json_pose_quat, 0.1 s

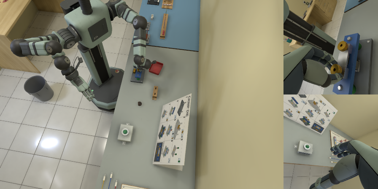R 479 -345 385, 0 0 -100, 100 0 0, 81, tips 13 -10 103, 18 89 104, 3 90 105, -11 90 102. L 424 84 104, -1 1 -100, 100 -6 -1, 17, tips 13 -23 105, 20 -53 105, 5 -52 105, -9 -36 47. Base. Camera 1016 -446 1241, -33 31 -89, 70 71 -1
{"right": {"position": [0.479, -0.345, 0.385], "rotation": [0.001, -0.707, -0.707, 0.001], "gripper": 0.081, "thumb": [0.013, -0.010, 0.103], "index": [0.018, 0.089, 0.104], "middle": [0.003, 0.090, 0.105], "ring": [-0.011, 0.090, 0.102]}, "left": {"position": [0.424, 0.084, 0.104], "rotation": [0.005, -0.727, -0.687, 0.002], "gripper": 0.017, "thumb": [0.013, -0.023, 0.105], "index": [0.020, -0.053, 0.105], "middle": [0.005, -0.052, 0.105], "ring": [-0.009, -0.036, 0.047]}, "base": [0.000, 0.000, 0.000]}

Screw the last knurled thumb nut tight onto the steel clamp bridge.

{"right": {"rotation": [0.000, -0.707, -0.707, 0.001]}, "left": {"rotation": [0.003, -0.877, -0.480, 0.001], "gripper": 0.002, "thumb": [0.015, -0.045, 0.097], "index": [0.018, -0.040, 0.101], "middle": [0.005, -0.046, 0.102], "ring": [-0.009, -0.037, 0.047]}}
